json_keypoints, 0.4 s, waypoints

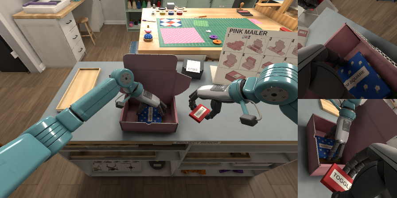R 441 -180 953, 4 4 -100, 71 71 5, 40, tips 16 16 124, 21 71 125, 5 71 125. L 515 -9 831, 0 -1 -100, 4 100 -1, 96, tips 15 12 123, 21 -102 125, 4 -101 126. Base. Head 0 48. Camera 159 0 1330, 67 0 -74, 0 -100 0
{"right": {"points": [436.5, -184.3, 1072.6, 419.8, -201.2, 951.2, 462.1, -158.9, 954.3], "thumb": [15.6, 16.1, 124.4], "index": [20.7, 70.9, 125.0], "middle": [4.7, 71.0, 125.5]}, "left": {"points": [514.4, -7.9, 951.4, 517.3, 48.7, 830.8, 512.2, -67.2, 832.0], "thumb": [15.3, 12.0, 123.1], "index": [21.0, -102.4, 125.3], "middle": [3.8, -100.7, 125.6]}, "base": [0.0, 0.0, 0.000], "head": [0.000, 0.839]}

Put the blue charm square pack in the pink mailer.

{"right": {"points": [436.9, -184.1, 1072.5, 425.4, -195.8, 951.5, 457.2, -163.9, 953.9], "thumb": [15.8, 28.1, 122.5], "index": [21.1, 64.1, 124.2], "middle": [4.3, 66.5, 124.4]}, "left": {"points": [515.3, -7.4, 951.3, 516.6, 49.2, 830.6, 513.3, -66.8, 832.0], "thumb": [15.5, 13.3, 123.0], "index": [21.0, -103.4, 125.3], "middle": [3.8, -101.7, 125.8]}, "base": [0.1, 0.5, 0.000]}
